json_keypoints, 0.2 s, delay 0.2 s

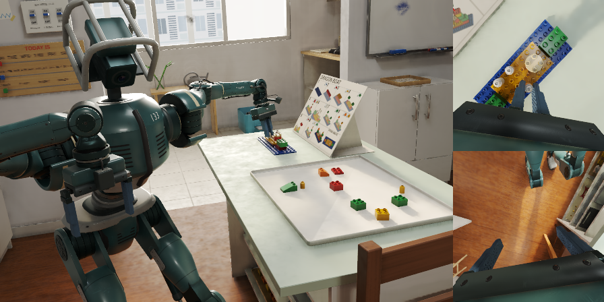R 343 -238 181, 0 0 -100, 0 100 0, 110. L -73 759 54, 26 0 -97, -2 -100 -1, 15. Base. Camera 1091 -579 558, -70 65 -31, 69 72 -7
{"right": {"points": [342.6, -238.8, 300.9, 342.6, -303.5, 180.8, 342.6, -173.5, 181.1]}, "left": {"points": [-104.2, 758.5, 170.3, -73.7, 741.4, 54.2, -72.9, 776.0, 54.5]}, "base": [0.0, 0.0, 0.000]}

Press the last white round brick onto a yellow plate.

{"right": {"points": [342.5, -236.9, 302.0, 342.5, -301.9, 182.0, 342.5, -171.9, 182.0]}, "left": {"points": [-102.3, 759.7, 158.5, -72.5, 749.0, 42.4, -72.0, 769.0, 42.4]}, "base": [-0.1, 0.0, 0.000]}
